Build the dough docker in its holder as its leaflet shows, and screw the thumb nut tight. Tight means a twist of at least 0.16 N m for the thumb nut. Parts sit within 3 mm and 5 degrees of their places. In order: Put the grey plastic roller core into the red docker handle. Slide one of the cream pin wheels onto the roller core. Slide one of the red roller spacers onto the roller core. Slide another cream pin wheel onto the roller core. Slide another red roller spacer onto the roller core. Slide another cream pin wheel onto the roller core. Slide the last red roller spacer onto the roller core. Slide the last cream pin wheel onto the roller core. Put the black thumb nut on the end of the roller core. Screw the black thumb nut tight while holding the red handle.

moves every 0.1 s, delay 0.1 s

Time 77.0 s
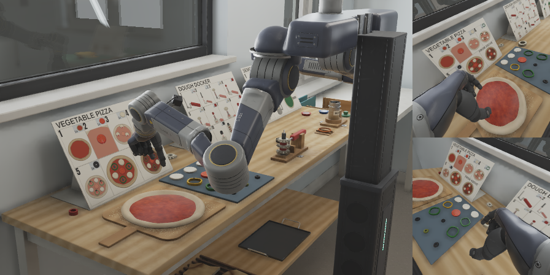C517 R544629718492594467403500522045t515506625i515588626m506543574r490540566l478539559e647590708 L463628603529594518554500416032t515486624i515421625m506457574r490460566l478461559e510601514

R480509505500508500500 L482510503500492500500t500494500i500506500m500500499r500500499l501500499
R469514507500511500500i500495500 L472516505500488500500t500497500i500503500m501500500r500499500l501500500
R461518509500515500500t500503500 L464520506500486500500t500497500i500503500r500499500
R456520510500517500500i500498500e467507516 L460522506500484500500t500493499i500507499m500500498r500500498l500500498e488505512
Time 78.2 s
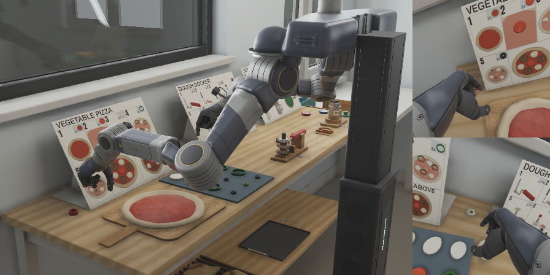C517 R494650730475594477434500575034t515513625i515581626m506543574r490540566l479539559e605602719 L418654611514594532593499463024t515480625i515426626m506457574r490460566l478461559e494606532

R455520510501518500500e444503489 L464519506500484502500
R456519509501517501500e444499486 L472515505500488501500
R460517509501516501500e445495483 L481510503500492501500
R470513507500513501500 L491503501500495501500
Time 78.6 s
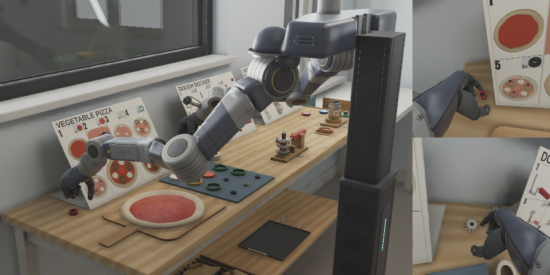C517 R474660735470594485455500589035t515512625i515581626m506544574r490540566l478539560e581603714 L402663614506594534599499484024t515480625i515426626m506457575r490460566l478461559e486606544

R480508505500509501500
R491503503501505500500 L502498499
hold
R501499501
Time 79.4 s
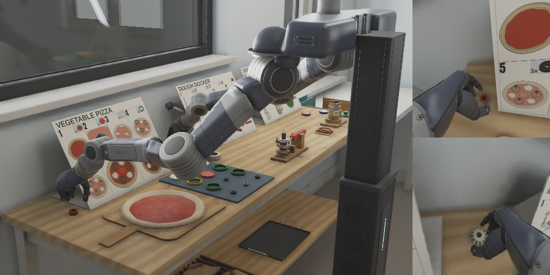C517 R463664738468594489468500595035t515512625i515581626m506544574r490540566l478539560e566601709 L399664614504594534599500489024t515480625i515426626m506457575r490460566l478461559e485606546

hold
L501500500
L497507499
L494515498
L494517499
L496515499
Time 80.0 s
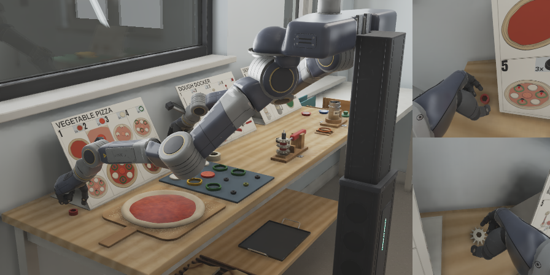C517 R463664738468594489468500595035t515512625i515581626m506544574r490540566l478539560e566601709 L397669614504594534599500488024t515481625i515426626m506457575r490460566l478461559e484606549

L499512499
L501510499
L501505500
hold
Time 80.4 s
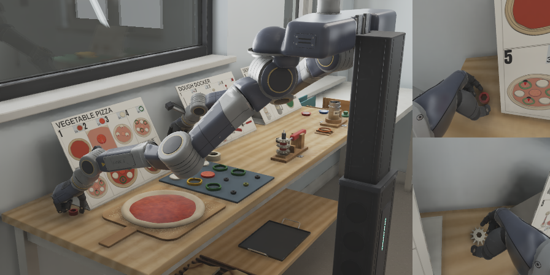C517 R463664738468594489468500595035t515512625i515581626m506544574r490540566l478539560e566601709 L396674614504594534599500488024t515481625i515426626m506457575r490460566l478461559e484607552

hold
hold
Lt500495500i500505500
Lt500487500i500512500
Lt500495500i500505500
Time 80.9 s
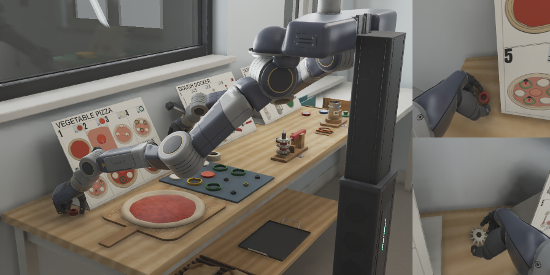C517 R464664738468594489468500595035t515512625i515581626m506544574r490540566l478539560e566601709 L396674614504594534599500489024t515481625i515426626m506457575r490460566l478461559e484607552

Lt499493498i500507498m500500499r500500499
Lt500490497i501511497m500500497r500500497l501500497
Lt500487497i501512497
Lm500500497r500500497
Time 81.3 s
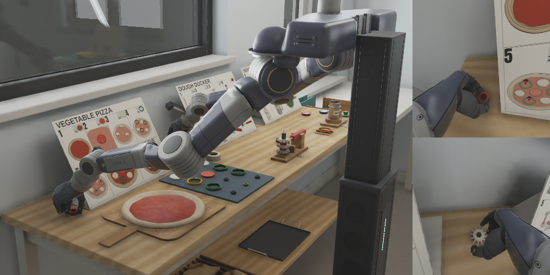C517 R463664738468594489468500595035t515512625i515581626m506544574r490540566l478539560e566601709 L396674614504594534599500489012t516473624i515435625m506457573r490460564l479461558e484607552

Lm500500497r500500497l501500498
Lm500500497l500500498
Lm500500497r500500497l500500498
Lm500500497l500500498
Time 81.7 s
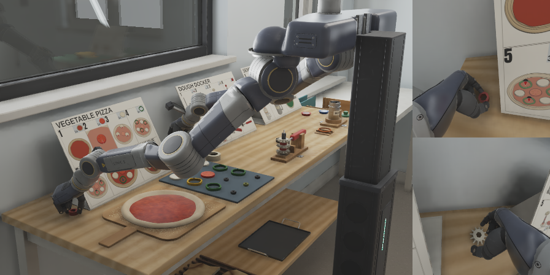C517 R463664738468594489468500595035t515512625i515581626m506544574r490540566l478539560e566601709 L396674614504594534599500489012t516473624i515435625m507456569r490460561l479461555e484607552

R502501501 Lm500500497r500499497l500499498
R501508505
R500515509500501501500 Lm500500497l500499498
R500517509 Lr499499499
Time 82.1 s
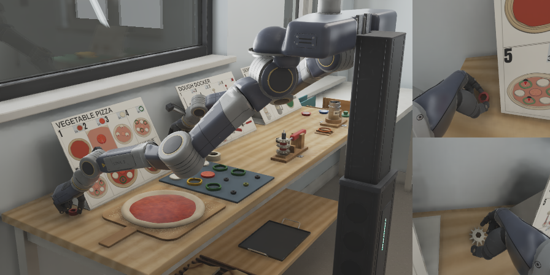C517 R463667739468594489468500595035t515512625i515581626m506544574r490540566l478539560e566601708 L396674614504594534599500489012t516472624i515435625m507456566r490459558l479460552e484607552

R501515507
R501513503 Lm500499499r500499499l500499499
R501511501
hold
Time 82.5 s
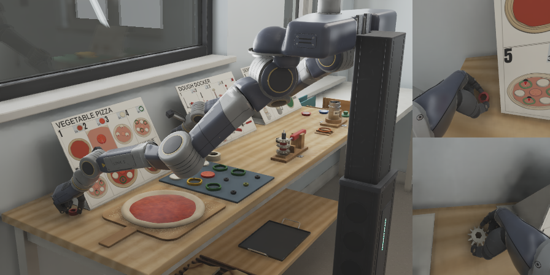C517 R463674742467594489469500595035t515512625i515581626m506544574r490540566l478539560e563602705 L396674614504594534599500489012t516472624i515435625m507456563r490458557l478459551e484607552

R502501500 Lr499499499
L502500500t500490498i502509498
Rt499500500 Lt500489497i502510497
Rt499505500i500496500 Lr500499500
Rt499512500i500488500
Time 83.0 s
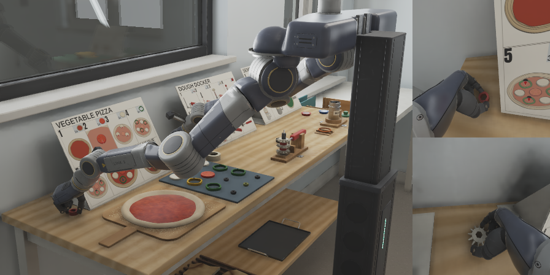C517 R463674742467594489469500595035t516512625i515581626m506544574r490540566l478539560e562602704 L396674614504594534599500489012t516472624i516435625m507455563r489457556l478458551e484607552

Ri500488500
Rt499511500i500488500
Rt499511499i500493499
Rt499511499i500492499
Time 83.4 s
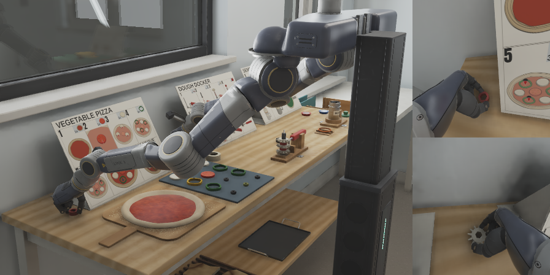C517 R463674742467594489468500595023t516519625i515572626m506543574r490540566l478539560e562602704 L396674614504594534599500489012t516472624i516435625m507455563r490457556l478458551e484607552

Rt500507498i501490498m500500499r500500499l501500499
Rt500509498i501487498m500500497r500500497l501500497
hold
Rm500500497r500500497l500500497
Rm500500497r500500497l500500498
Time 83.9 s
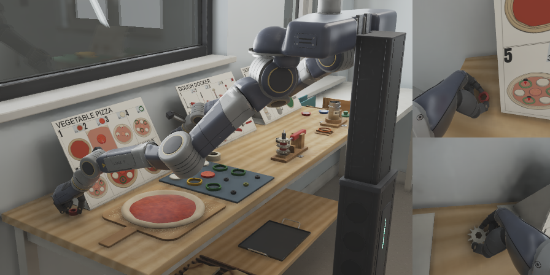C517 R463674742467594490469499595022t516519625i515570626m506543571r490540563l479539557e562602704 L396674614504594534599500489012t516472624i516435625m507455563r490457556l478458551e484607552

hold
Rt500510498m500500497r500500497l501501498
R502500499 L501498500
R502493499m500500497r500501498l500501498 L501491500
R503484499 L502481500500501501500t499491498i501509498
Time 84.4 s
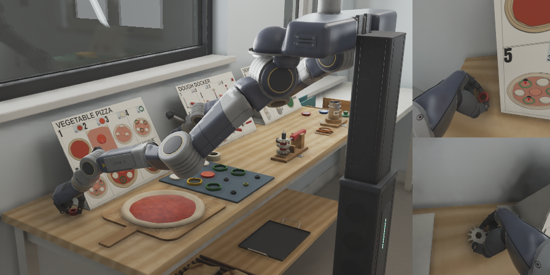C517 R463674742467594490469499595021t516520624i515570626m506544568r490540560l479540554e562602704 L396674614504594534599500489012t516472624i516435625m507455563r490457556l478458551e484607552

R509473497500498500500e516495515 L510470498500504501500t499495499i500506499e501493483
R518467495500494500500m500501498r499501499l500501499 L520463497500508500500t499496499i500504499m500500501r500501501l501500502
R530468492500489500500 L530464495500512500500t501495499i501505499m500500502r500501502l501501502
R539472490499486500500 L537468495500516500500t501494499i501507499
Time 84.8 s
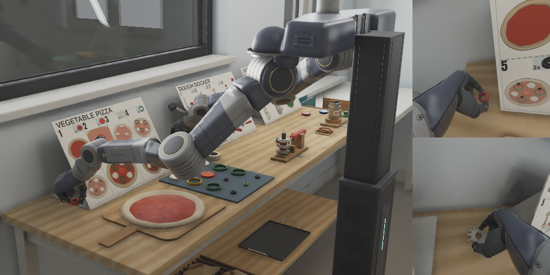C517 R466664741468594489465499594020t516521624i515568626m506544565r490541558l479541553e570601711 L399663613506594534598500483012t515472624i515434625m507455563r490457556l478458551e486605544

R542474489499485500500e550502516 L539471495500518499500t501493498i501508498
R542475488500484500500e547498513 L539471495500519499500t500491498i501509498m500500499r500499499l500499499
R541476488500484499500e545495510 L539471494500519499500t501490498i502510497
R541476488499484499500e543493507 L539472494501518499500t501489497i502511497r500499498e511493480
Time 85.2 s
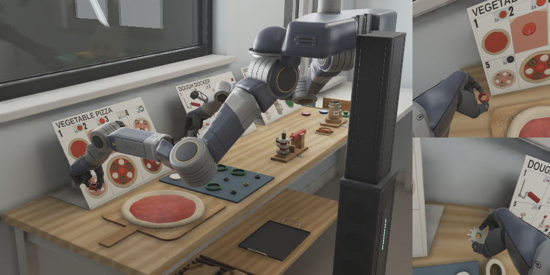C517 R484652736471594482446499584021t516521624i515568626m506544564r490541558l478541552e593603717 L416650610514594531591500459012t515472624i515435625m507456565r490458558l479459552e493605533

R542475488499484500500e543491505 L539472494501518499500m500499499e510492482
R542475488499484500500e542488503 L539471494500518500500e508493485
R542475488499484499500 L538472495500518500500e507493487
R541475489499484499500 L535474495500517499500e505493489
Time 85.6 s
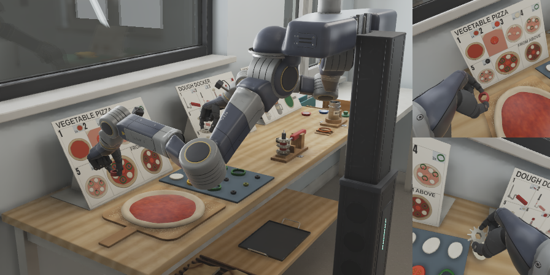C517 R501642730476594476428499569021t516521624i515568626m506544564r490541558l478541552e612600719 L433638607521594526577500436012t515472624i516435625m507455563r490457556l478458551e498602524

R539477489499484500500 L528480496500513499500e503494492
R536478489500486500500 L519486497500509499500e501495495
R528483492500489500500 L509493498t501491498i501509498e499497498
R519488495499492500500 Lt501495499i500505499
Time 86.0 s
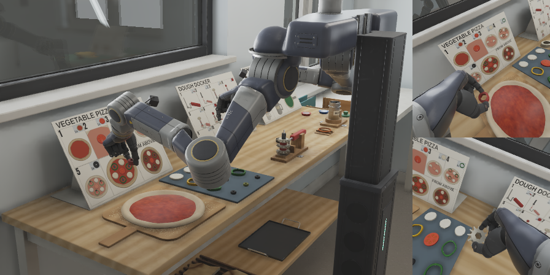C517 R518632725482594471414499552021t516521624i515568626m506544564r490541558l478541552e628594717 L445629605526594521563500423012t515472624i516435625m507455563r490457556l478458551e500600520

R510493497 Lt501496499i500504499m500501501r500501501l500501501
Lm500501502r500501502
L501499500m500501503r500501502l501501502
hold
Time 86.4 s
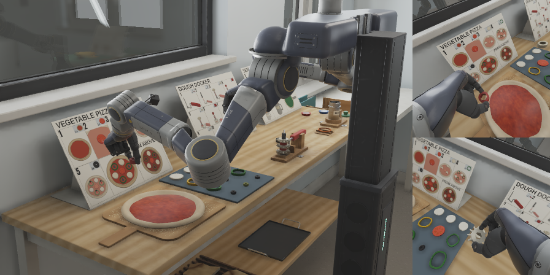C517 R523629724484594470411500546021t516521624i515568626m506544564r490541558l478541552e632593716 L445629605527594521563500422013t516473624i515434625m507455564r490458557l478459552e500600520

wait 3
L501499499
hold
hold
B500498500
B499492500
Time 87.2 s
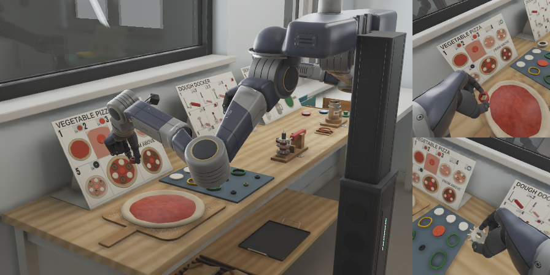C517 R523629724484594469411500546021t516521624i515568626m506544564r490541558l478541552e632593716 L446628605527594521563500422012t516473624i515434625m507456566r490458559l479459553e500600520

B498484500
B497475499
L504498503500501501500 B496467499
B496460499
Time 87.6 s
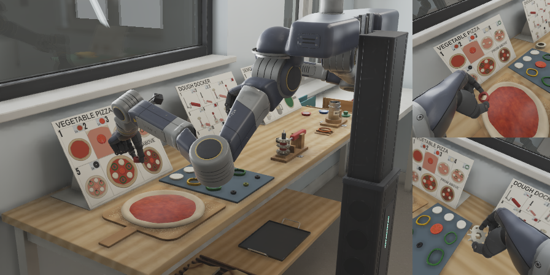C517 R529628730484594470411500546021t516521624i515568626m506544564r490541558l478541552e639593724 L451629611527594521562500422012t516473624i515434625m507456566r490458559l479459553e507600528

B495454499
R501500500 B494448498
B494443498
B494439498
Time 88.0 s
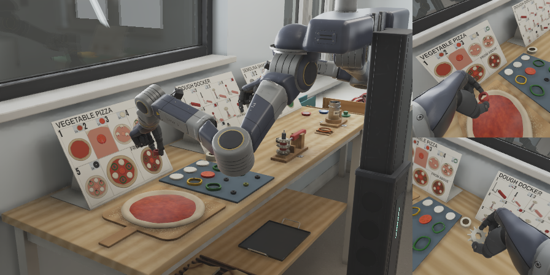C517 R541629744484594470411500546021t516521624i515568626m506544564r490541558l478541552e650593736 L463629626527594521561500421012t516473624i515434625m507456566r490458559l479459553e517600540

B493436499
B492434499
B492434498
B493435498
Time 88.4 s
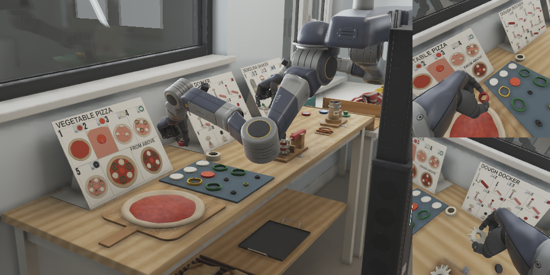C517 R561629765484594470411500546021t516521624i515568626m506544564r490541558l478541552e669593757 L482629648527594521561500421012t516473624i515434625m507456566r490458559l479459553e536600562

B493436498
B493438498
B494442498
B495447499
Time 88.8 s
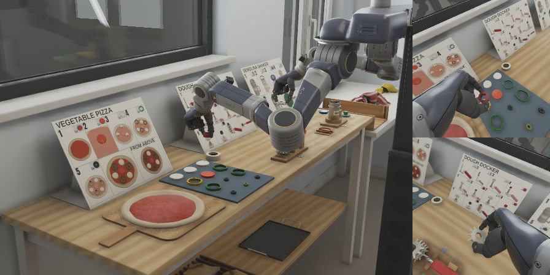C517 R581629787484594470412500547021t516521624i515568626m506544564r490541558l478541552e689593778 L501629670527594521561500420012t516473624i515434625m507456566r490458559l479459553e554600583

B495453499
B495460499
B496467499
Lt499496500m500500501r500500501l500500501 B497474499
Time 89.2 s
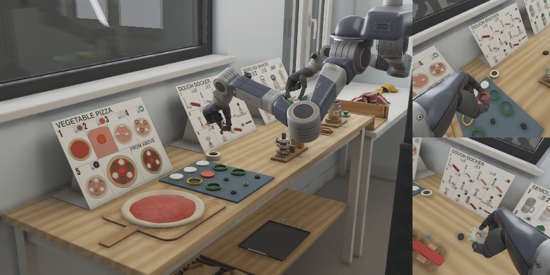C517 R596629804483594469412500547021t516521624i515568626m506544564r490541558l478541552e704593793 L516628687527594520560500420012t516473624i515434625m507456566r490458559l479459553e568600599

B498482499
B499491500
hold
hold
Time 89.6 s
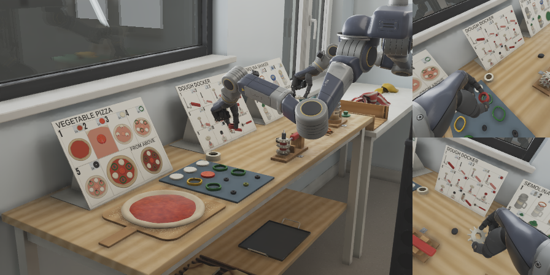C517 R602629810483594470412500547021t516521624i515568626m506544564r490541558l478541552e710593800 L522628693527594520560500420013t515473625i515434625m507456567r490458560l478460554e574600606

hold
hold
hold
hold
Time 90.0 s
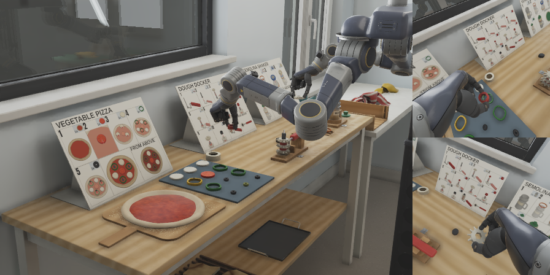C517 R601629809484594470412500547021t516521624i515568626m506544564r490541558l478541552e710593799 L521629692527594521560500420013t515473625i515434625m507456567r490458560l478460554e574600606

Lt501495499
hold
hold
L508501507500504500500
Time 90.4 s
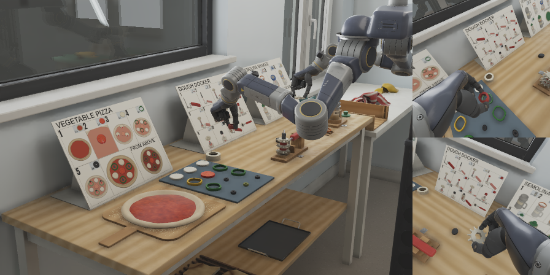C517 R602629810484594470412500547021t516521624i515568626m506544564r490541558l478541552e710593799 L521628693527594521560500420013t515473625i515434625m507456567r490458560l478460554e574600606

L516503516500508500500
L524506526500512500500
L530507532500515500500e488502513
L533507535500516500500e486501516
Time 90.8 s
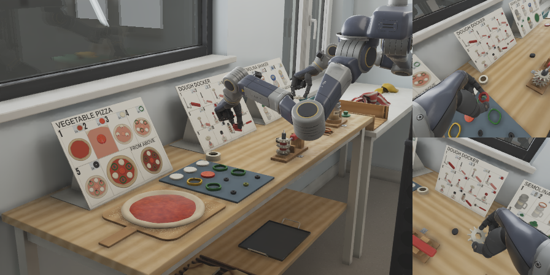C517 R602629809484594470412500547021t516521624i515568626m506544564r490541558l478541552e710593800 L527630699529594517551500414013t515473625i515434625m507456567r490458560l478460554e572601609

L533508535500516500500e485503520
L534508536500517500500e483503523
L535508537500517500500e482502526
L534508537501517500500e483502529
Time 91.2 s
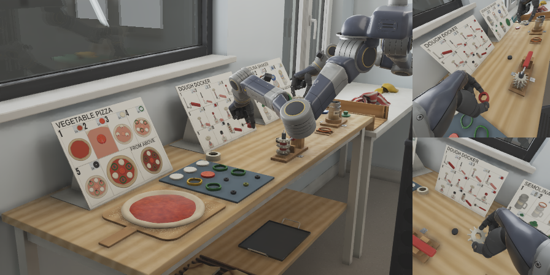C517 R602629809484594470412500547021t516521624i515568626m506544564r490541558l478541552e710593799 L542634715533594509528500404013t515473625i515434625m507456567r490458560l478460554e565602617

L533508536501517500500e483502531
L532508534500516500500e484501533
L530507531500515500500e486500533
L525505525501512500500e490500528
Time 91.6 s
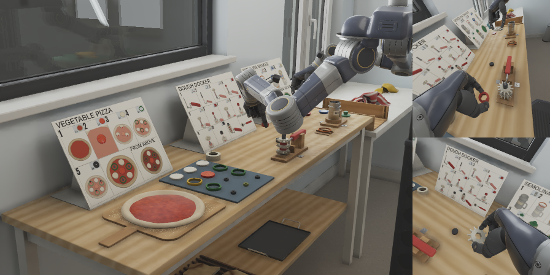C517 R602629809484594470412500547021t516521624i515568626m506544564r490541558l478541552e710593800 L557638730534594500502499400013t515473625i515434625m507456567r490458560l478460554e558602630

L519504518501509500500
L513502512500506500500
L509501508500504500500
L506501505501503500500
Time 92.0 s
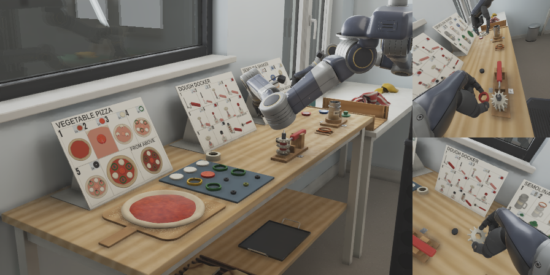C517 R602629810484594470412500547021t516521624i515568626m506544564r490541558l478541552e710593800 L565640739534594495487499401013t515473625i515434625m507456567r490458560l478460554e555602641

L505501504501502500500
L503500502
L502500501500501500500
hold
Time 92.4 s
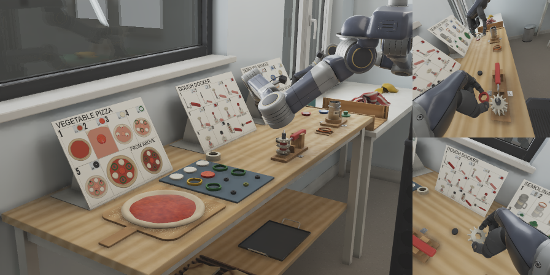C517 R602629810484594470412500547021t516521624i515568626m506544564r490541558l478541552e710593800 L567640742534594494483500401013t515473625i515434625m507456567r490458560l478460554e554603643

hold
L501499499
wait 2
L509500495499501500500
L517500491499502499500
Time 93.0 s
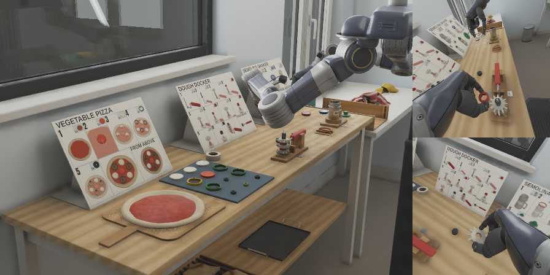C517 R602629810484594470412500547021t516521624i515568626m506544564r490541558l478541552e710593800 L568640742534594494483500402013t515473625i515434625m507456567r490458560l478460554e554603644

L518503490499502499500
L514506492e502501496
L508510495499501500500e502501498
L503513498
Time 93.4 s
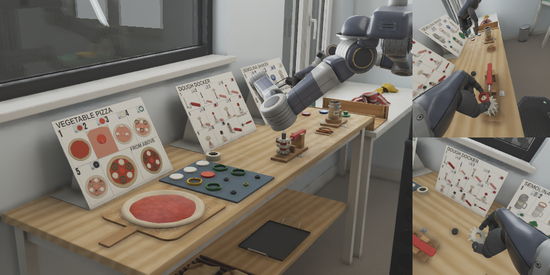C517 R602629809484594470412500547021t516521624i515568626m506544564r490541558l478541552e710593799 L575642738534594491480498402013t515473625i515434625m507456567r490458560l478460554e556604641

L501511499
L500508499
L500507499
L501506499
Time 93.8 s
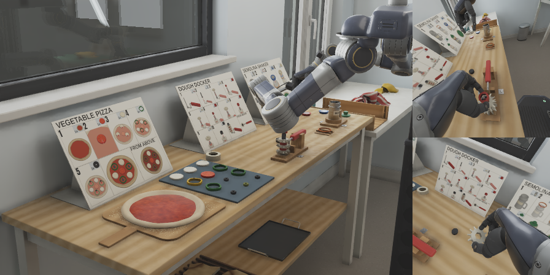C517 R602629810484594470412500547021t516521624i515568626m506544564r490541558l478541552e710593799 L575647738534593491480498402013t515473625i515434625m507456567r490458560l478460554e557606641

hold
hold
hold
L500505499
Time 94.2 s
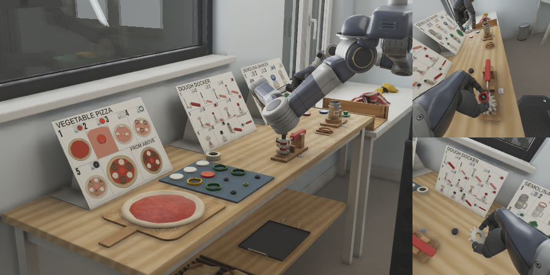C517 R602629809484594470412500547021t516521624i515568626m506544564r490541558l478541552e710593799 L575648738534593491480498402013t516473625i515434625m507456567r490458560l478460554e558606641

L500511499
L501511499
L501507499
L500504499
